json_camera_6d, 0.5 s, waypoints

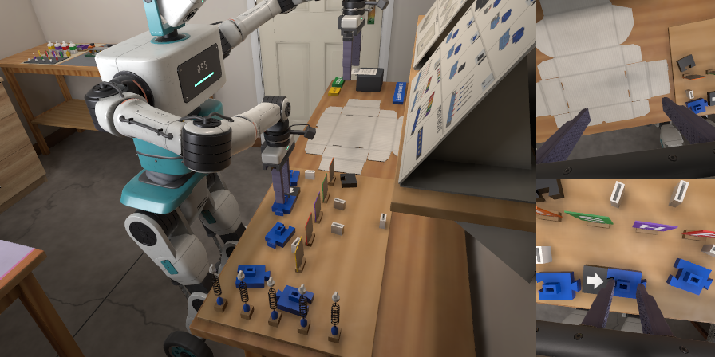R 42 43 1075, 10 83 55, -35 55 -76, 38. L 265 -349 1214, 8 82 56, -37 55 -75, 128. Base. Camera 700, -8 -82 -56
{"right": {"position": [0.042, 0.043, 1.075], "rotation": [0.931, 0.121, -0.343, -0.351, 0.549, -0.759], "gripper": 0.038}, "left": {"position": [0.265, -0.349, 1.214], "rotation": [0.927, 0.145, -0.345, -0.366, 0.548, -0.752], "gripper": 0.128}, "base": [0.000, 0.000, 0.000]}

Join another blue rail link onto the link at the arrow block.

{"right": {"position": [0.031, 0.084, 0.988], "rotation": [0.866, 0.214, -0.452, -0.492, 0.524, -0.695], "gripper": 0.038}, "left": {"position": [0.265, -0.349, 1.214], "rotation": [0.927, 0.145, -0.345, -0.365, 0.548, -0.752], "gripper": 0.128}, "base": [0.000, 0.000, 0.000]}
